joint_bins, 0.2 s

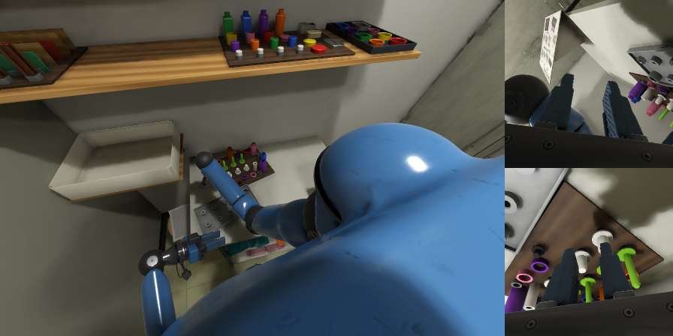R joints -6 21 86 -14 -98 53, 596 -216 910, 17 -22 -96, 77 64 -1, 27. L joints -15 -12 113 68 -90 -46, 311 -60 971, -18 -92 -36, 86 3 -50, 36. Torso joints 730. Base. Head -38 52. Camera 89 -46 1648, 48 -38 -79, -62 -78 0

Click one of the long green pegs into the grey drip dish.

128 127 127 128 130 128 74 128 128 126 128 129 126 97 125 128 128 128 128 128
